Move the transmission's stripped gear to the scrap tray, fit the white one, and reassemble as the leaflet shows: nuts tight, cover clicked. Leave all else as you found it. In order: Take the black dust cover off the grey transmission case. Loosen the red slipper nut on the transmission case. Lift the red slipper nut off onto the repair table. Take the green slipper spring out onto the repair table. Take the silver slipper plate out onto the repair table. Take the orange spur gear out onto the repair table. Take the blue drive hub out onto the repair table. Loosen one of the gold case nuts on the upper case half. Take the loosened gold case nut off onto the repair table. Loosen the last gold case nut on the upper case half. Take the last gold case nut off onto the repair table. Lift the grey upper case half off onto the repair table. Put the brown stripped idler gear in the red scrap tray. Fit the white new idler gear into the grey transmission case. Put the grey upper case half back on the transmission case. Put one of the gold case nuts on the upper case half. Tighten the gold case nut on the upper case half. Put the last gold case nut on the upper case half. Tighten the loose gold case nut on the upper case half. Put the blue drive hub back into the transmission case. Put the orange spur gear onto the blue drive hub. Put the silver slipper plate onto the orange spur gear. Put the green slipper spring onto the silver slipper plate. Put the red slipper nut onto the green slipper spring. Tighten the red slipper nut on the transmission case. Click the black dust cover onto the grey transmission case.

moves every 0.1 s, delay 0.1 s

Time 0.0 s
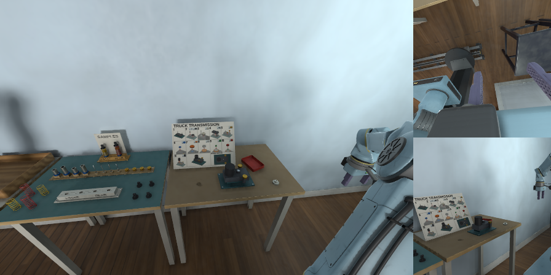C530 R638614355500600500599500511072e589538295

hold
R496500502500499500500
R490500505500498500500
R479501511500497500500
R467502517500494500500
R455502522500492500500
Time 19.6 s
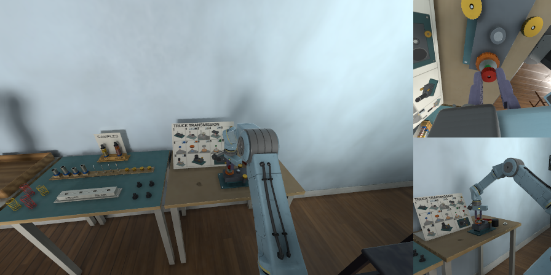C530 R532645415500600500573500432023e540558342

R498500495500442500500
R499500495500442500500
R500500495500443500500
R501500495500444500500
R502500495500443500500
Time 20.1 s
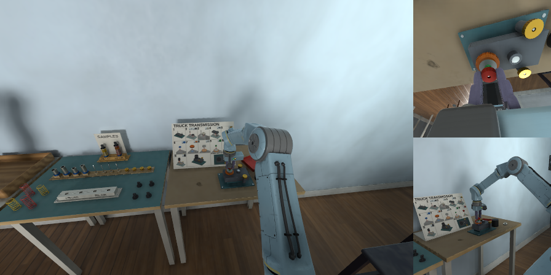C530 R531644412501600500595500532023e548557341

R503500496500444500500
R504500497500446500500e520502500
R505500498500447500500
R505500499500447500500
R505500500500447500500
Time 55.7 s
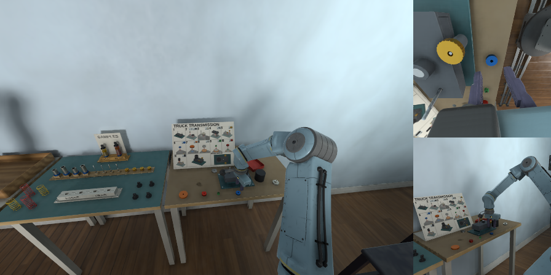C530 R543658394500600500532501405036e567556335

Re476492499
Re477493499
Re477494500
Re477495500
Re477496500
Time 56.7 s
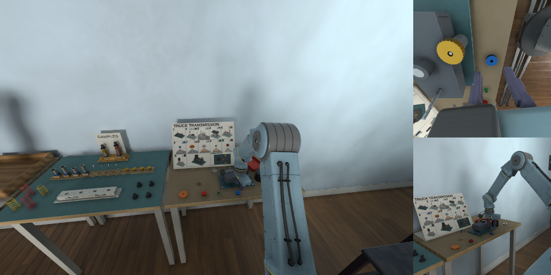C530 R543657394500600501533501405036e543551335

Re478501501
R500500500500502500500e478502500
R505491503500519500500e480501498
R511480507499541500500e483499497
R514477509499553500500e486499497
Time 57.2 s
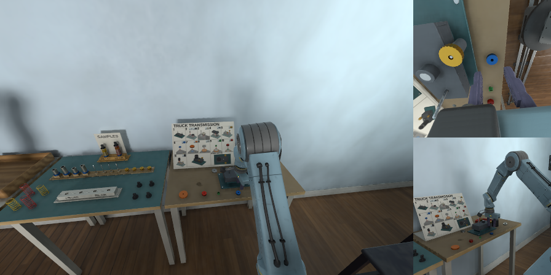C530 R545653396500600500502500400036e532551334

R514481507500556500500
R514484505500557500500
R513486504500557500500
R512489503500557500500
R511490502500556500500
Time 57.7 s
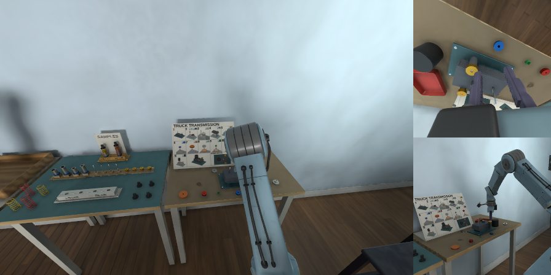C530 R552644399500600500414500450036e524552334

R509492501500556500500
R508495501500557500500
R506498501500557500500
R504501501500556500500
R502508501499552499500e474526512
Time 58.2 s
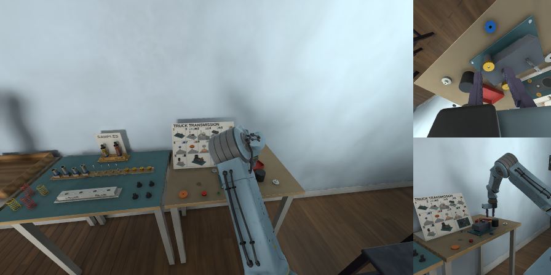C530 R556642399499600500414499551036e514559337

R501515502499548499500e469536515
R500522502500534500500e474537515
R500525501501516500500e482532512
R500521501500505500500e488525509
R498514502500501500464e491518506
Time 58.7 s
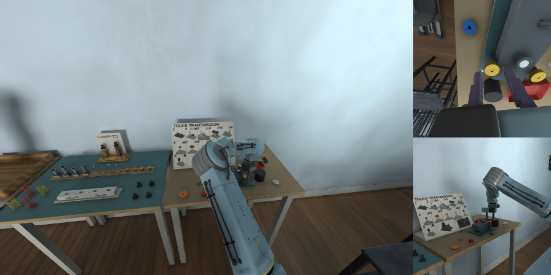C530 R556652400500600500451500587036e502577344

R499506502e494512504
R499502502e496509503
hold
hold
hold
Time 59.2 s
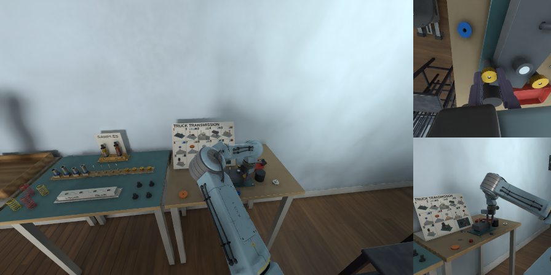C530 R556654401500600500451500587023e500581345

hold
R501501500500488500500
R502500501500475500500
R503500503500459500500
R503500504500448500500
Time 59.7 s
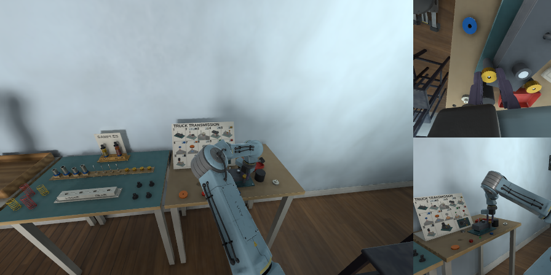C530 R557654402500600500424500565023e504576345

R503500505500444500500
R502500505500443500500
R501500506500443500500
R499500506500444500500
R498500505500443500500
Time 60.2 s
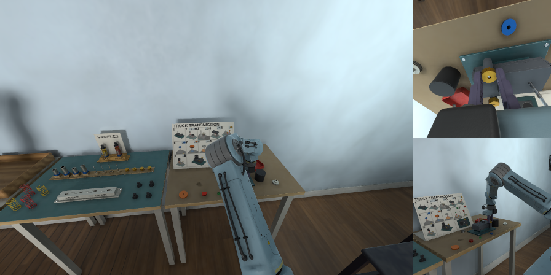C530 R557654405500600500406500466023e517567344

R497500505500442500500
R496500504500443500500
R496500503500444500500
R495500502500443500500
R495500501500443500500
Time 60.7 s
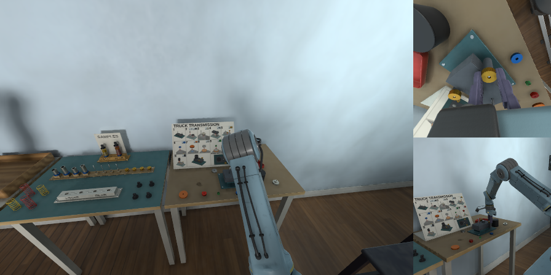C530 R555654407500600500485500401023e528561342

R495500500500443500500
R495500499500443500500
R495500498500443500500
R496500497500443500500
R497500496500443500500
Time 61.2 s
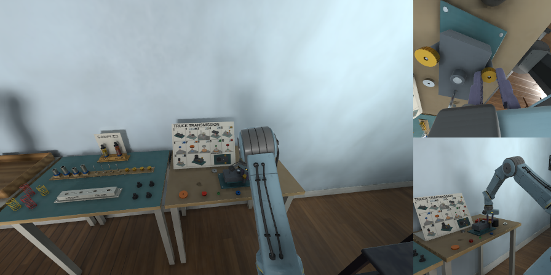C530 R552654406500600500580500440023e538557340

R498500496500443500500
R499500495500443500500
R500500495500443500500
R501500495500443500500
R502500496500444500500
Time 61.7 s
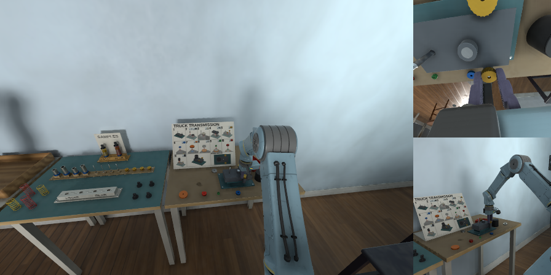C530 R552654403500600500591500542023e549554338

R503500496500444500500
R504500497500443500500
R505500498500443500500
R505500499500442500500
R505500500500443500500
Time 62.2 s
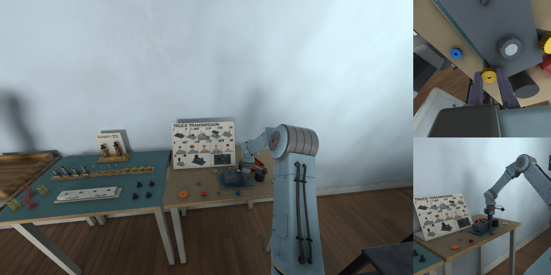C530 R554654401501600500507500600023e560554336

R505500501500443501500
R505500502500444501500
R504500503500447500500
R503500503500455500500
R502500503500464500500
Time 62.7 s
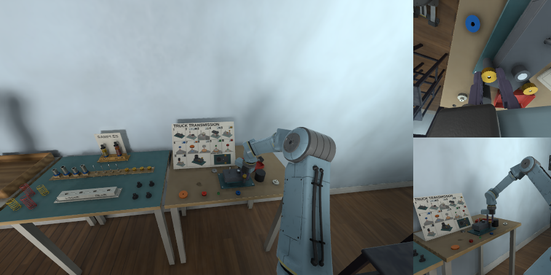C530 R557654402500600500420500560023e571557336

R501500502500475500500
R501500502500485500500
R500500501500492500500
hold
hold
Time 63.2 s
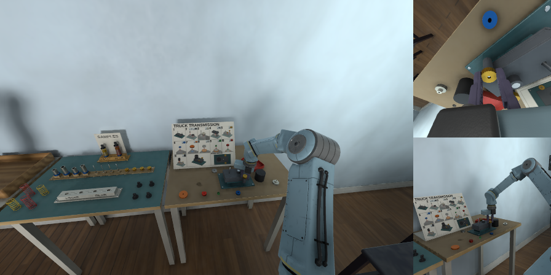C530 R557654403500600500407500536023e573559336

R501500498500514500510
R502500496500529500500
R500500494500542500500
R496500494500549501500
R494500496500553500500
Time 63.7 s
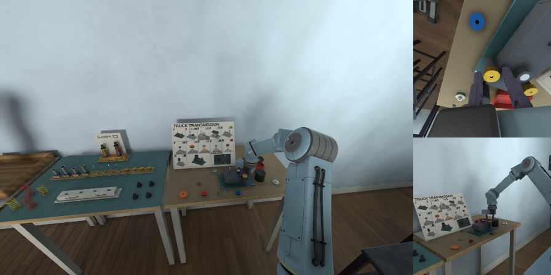C530 R557654401500600500441500581033e569556335

R494500497500554500500
R492500499500555500500
R492500500500555500500
R492500502500558500500
R493500503500558500500
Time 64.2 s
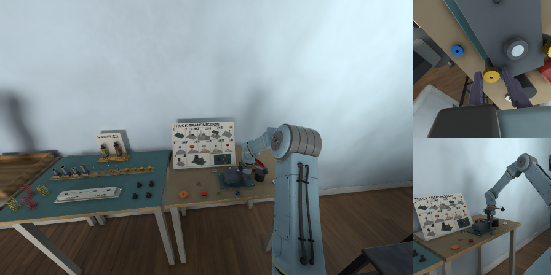C530 R553654400500600500540500592033e557553336

R494500505500559500500
R495500507499559500500
R497500507499560500500
R498500508500558500500
R500500508500558500500
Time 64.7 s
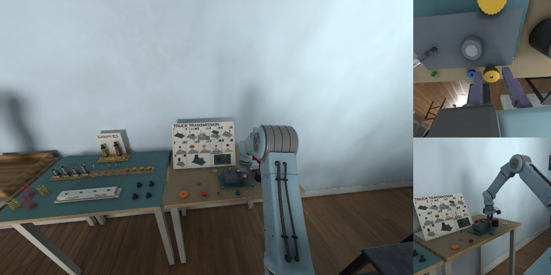C530 R551654404500600500600500505033e545554338

R501500508500559500500
R503501507500560500500
R505500506500560500500
R507500505499559500500
R507500504499559500500
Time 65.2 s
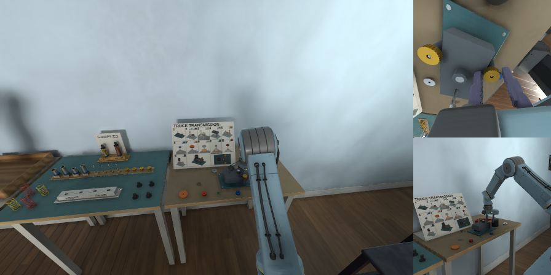C530 R553654407500600500548500412033e534558341

R507500502500559500500
R508501500500559500500
R509500498500559500500e478511504
R508501497500560500500e477511504
R506500495500560500500
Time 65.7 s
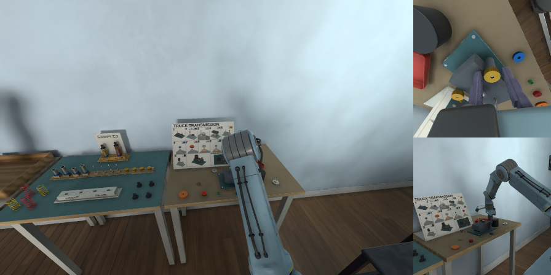C530 R557654407500600500443500418033e523564343

R505500494500559500500
R503500493500558500500
R502501492500559500500
R501501492500553500500
R499500494500543500500
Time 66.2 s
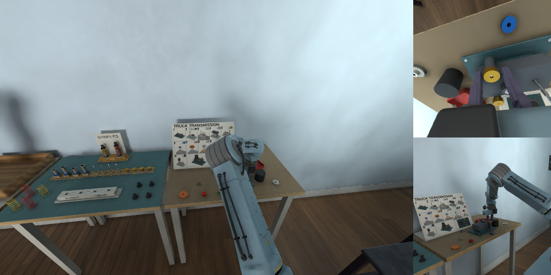C530 R558654404500600500401500512033e512571344

R497500497500528500467
R497500500
R498500501500496500500
R500500502500482499500
R500500503500468500500
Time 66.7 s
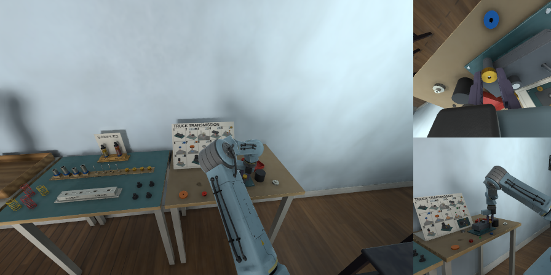C530 R557654403500600500403500525023e510572344

R500500505500453500500
R499500506500443500500
R498500506500442500500
R497500505500441500500
R496500504500442500500
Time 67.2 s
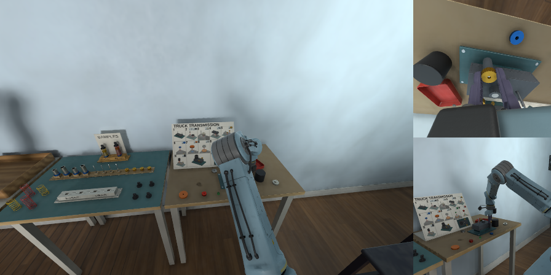C530 R556654406500600500426500432023e521564343

R495500503500442500500
R495500502500441500500
R494500501500441500500
R494500500500441500500
R495500498500442500500
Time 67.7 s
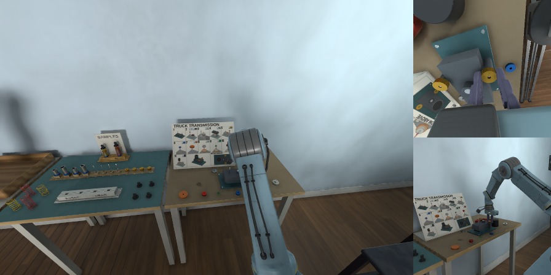C530 R554654407500600500528500404023e532559341

R495500497500442500500
R496500496500442500500
R497500495500441500500
R498500495500441500500
R499500495500441500500
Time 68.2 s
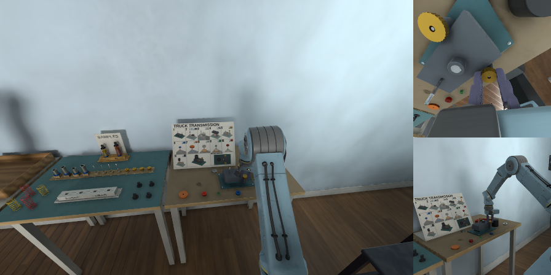C530 R552654405500600500598500482023e543555339

R501500495500442500500
R502500495500441500500
R503500495500441500500
R504500496500441500500
R505499497500441500500
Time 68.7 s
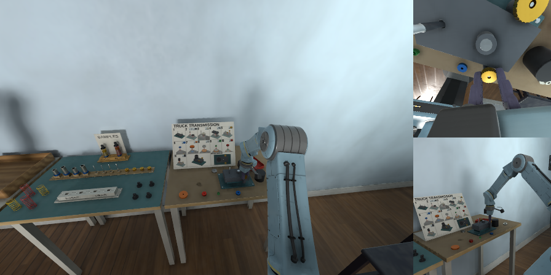C530 R553654402500600500561500579023e554554337

R505500498500441500500
R506500499500442500500
R505500500500444500500
R505500502500445500500
R505499503500446500500
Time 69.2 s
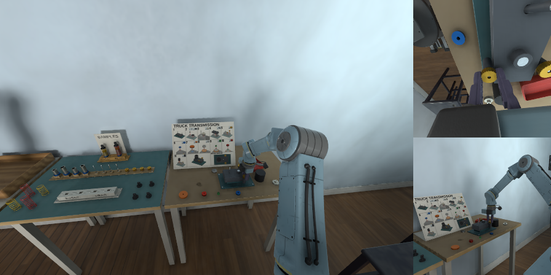C530 R556654401500600500459500591023e566556336

R504499503500449500500
R503499503500457500500
R502499503500467500500
R501499502500478500500
R501499501500486500500
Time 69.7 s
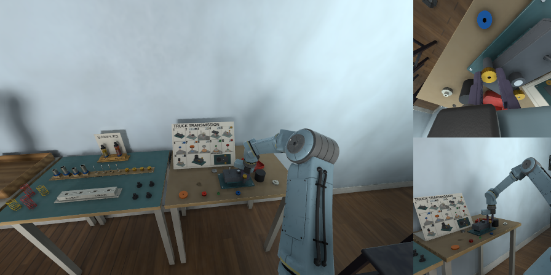C530 R557654403500600500409500542023e573559336

hold
hold
hold
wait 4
R502499497500513500510
R502499495500528500500
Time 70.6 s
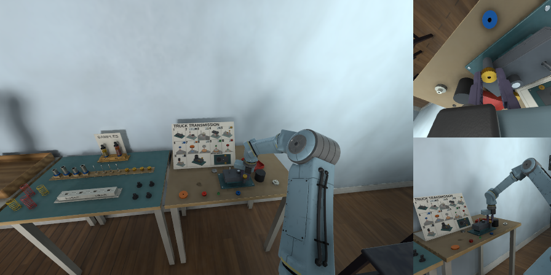C530 R557654403500600500410500543023e573558336

R501499494500542500500
R496500494500550500500
R493500496500553500500
R493500497500554500500
R493500499500554500500
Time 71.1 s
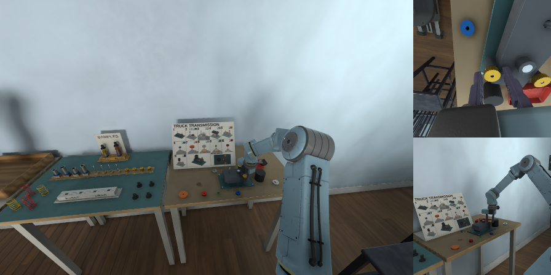C530 R556654400500600500469500595033e564554335

R492500500500555500500
R492500502500557500500
R493500503500558500500
R494500505500559500500
R495500506500559500500
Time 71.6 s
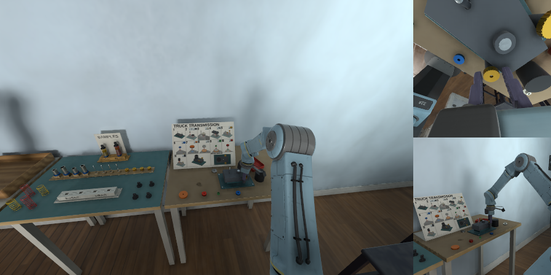C530 R552654401500600500568500573033e552553337

R496500507500559500500
R498500508500559500500
R500500508500559500500
R502500508500559500500
R503500507499559500500
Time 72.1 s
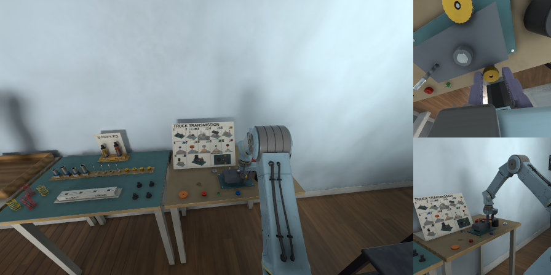C530 R551654405500600500596500471033e540556339

R505500507499559500500
R506500505500559500500
R507500504500558500500
R508500502500559500500
R508501500500559500500
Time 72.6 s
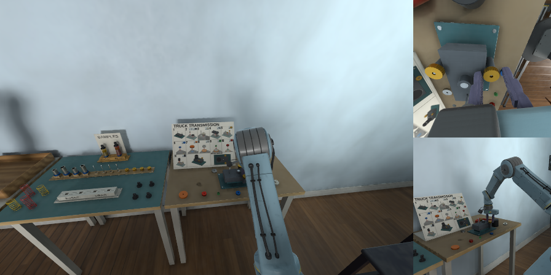C530 R554654408500600500517500401033e531560342

R508500498500559500500
R507501496500559500500e478511503
R507501495500559500500
R505500494500559500500
R504499493500559500500
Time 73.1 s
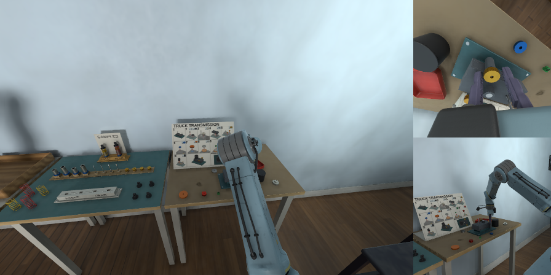C530 R558654406500600500419500442033e520566344

R502500492500559500500
R500500493500553500500
R499500495500542499500
R498501497500528499467
R497501499500512500500
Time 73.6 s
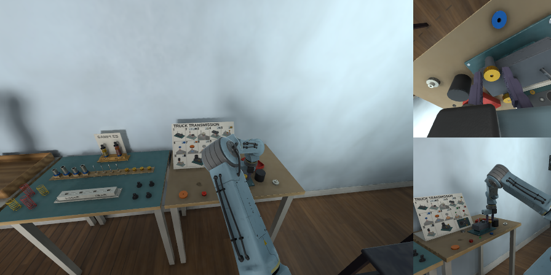C530 R558653403500600500405500531033e509572344

R498500501500497500500
R499499502500482500500
R501500503500468500500
R501500504500455500500
R500500505500447500500
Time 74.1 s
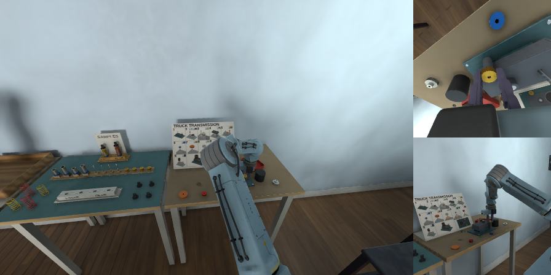C530 R557654404500600500400500504023e514569344

R499500505500444500500
R498500504500445500500
R497500504500445500500
R496500503500445500500
R496500502500444500500
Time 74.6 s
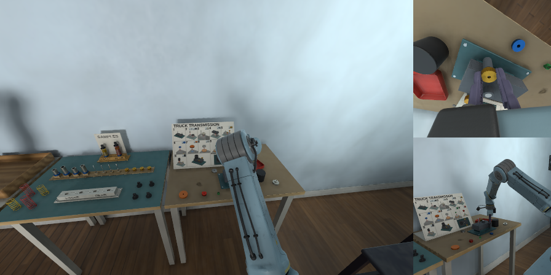C530 R556654406500600500446500416023e525562342

R495500501500445500500
R495500500500445500500
R495500499500445500500
R496500498500445500500
R496500497500445500500
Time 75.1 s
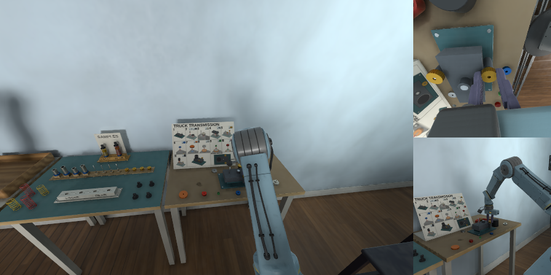C530 R553654407500600500545500411023e535557341

R497500496500445500500
R498500495500444500500
R499500495500444500500
R500500495500445500500
R501500495500445500500
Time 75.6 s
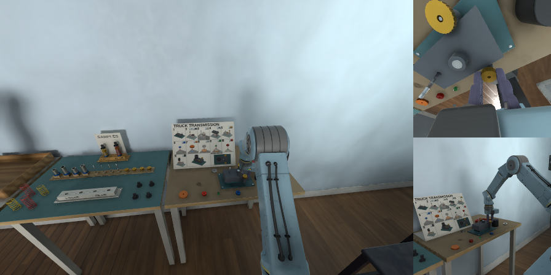C530 R552653404500600500600500494023e545554338

R502500495500445500500
R503500495500444500500
R504500496500445500500
R505500497500445500500
R505500498500445500500
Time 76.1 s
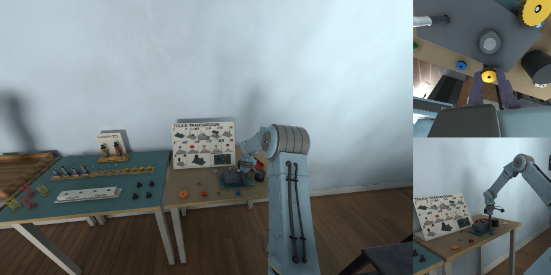C530 R553653402500600500555500583023e557554336

R506500499500445500500
R506500500500445500500
R506500501500445500500
R505500501500450500500
R504500502500459500500
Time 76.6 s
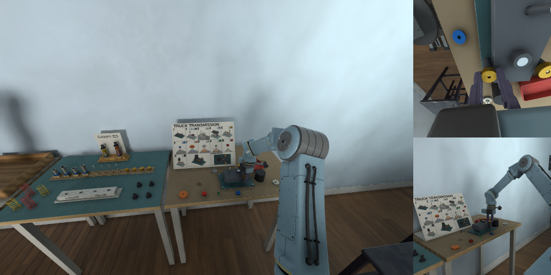C530 R556653401500600500457500590023e567556336

R503500501500470500500
R502500501500481500500
R501500501500489500500
R500498500
R500497500
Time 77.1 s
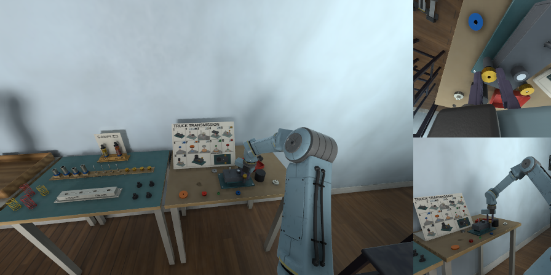C530 R557653402500600500424500565023e570557335

hold
hold
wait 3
R500501500
hold
hold
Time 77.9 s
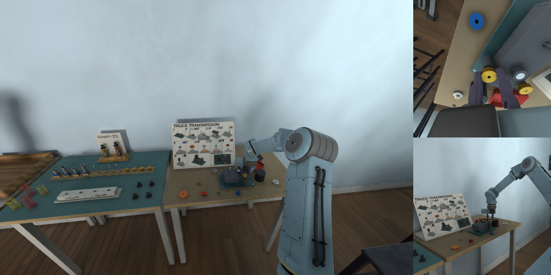C530 R557653402500600500424500565023e570557335

hold
R499494500
R499487500500501500500
R497476502500508500500
R494470506500517500500
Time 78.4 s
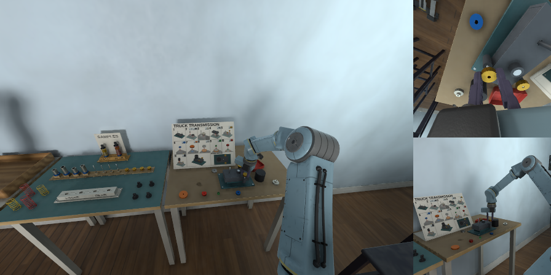C530 R556647402500600500427500569023e569554334

R487471511500531500500
R482477515500543500500
R479486518500549500500
R478494519500551500500
R478501520500552500500
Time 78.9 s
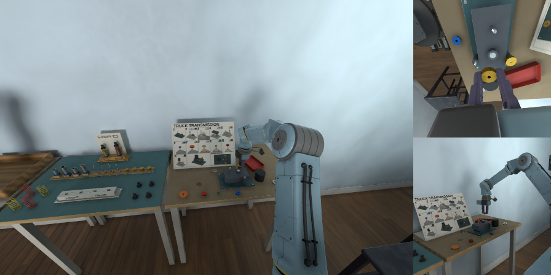C530 R547637410500600500497500600023e557554336

R479504521500552500500
R479509522500552500500
R479512523500552500500
R480516524500552500500
R481520524500551500500
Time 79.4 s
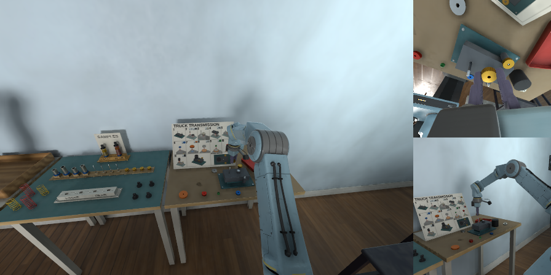C530 R535642423500600500581500558023e543564346

R482526524500551500500
R483531524500550500500
R485538522500544500500
R489541517500535500500
R494536510500522500500
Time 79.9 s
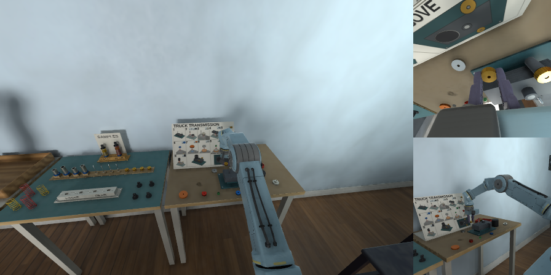C530 R527660434500600499598500478023e532584357

R497528505501511500500
R500518502
R500511500
R500506500
R500503500
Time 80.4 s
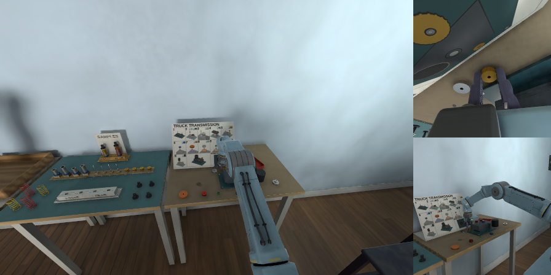C530 R526669436500600500595500469023e531590359

hold
hold
R500502500500500500510
R500502500500500500508
hold
hold
